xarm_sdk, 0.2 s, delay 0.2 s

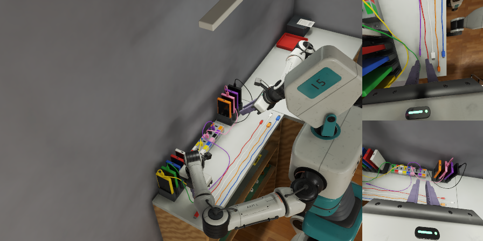R 440 -98 245, 65 0 -76, 0 -100 1, 20. L 461 283 55, 0 0 -100, -100 -1 0, 20. Base. Camera -140 1035 1544, 44 -53 -72, -83 -55 -11
right.set_servo_cartesian([440.0, -97.8, 245.2, 179.6, -40.4, 0.2])
right.set_gripper_position(132)
left.set_servo_cartesian([460.5, 282.5, 54.7, 179.8, 0.1, -89.5])
left.set_gripper_position(132)
base.move(0.0, 0.0, 0.0)

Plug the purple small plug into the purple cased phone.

right.set_servo_cartesian([440.3, -98.0, 245.0, 179.6, -40.4, 0.2])
left.set_servo_cartesian([469.1, 269.4, 20.8, 180.1, 0.0, -96.5])
